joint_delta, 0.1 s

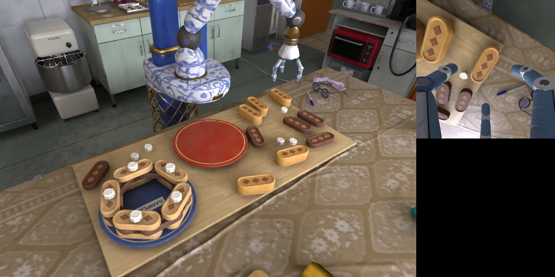R joints -47 27 3 107 -2 47 -34, 351 333 150, -1 0 -100, 9 100 -1, 104, tips 0 -63 147, 50 29 147, -50 29 147. Torso joints 512. Base. Camera 1100 -638 706, -64 45 -62, 58 81 -1

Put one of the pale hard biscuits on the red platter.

R499515500504498480503488t500508500i497498500m503498500 B500500500
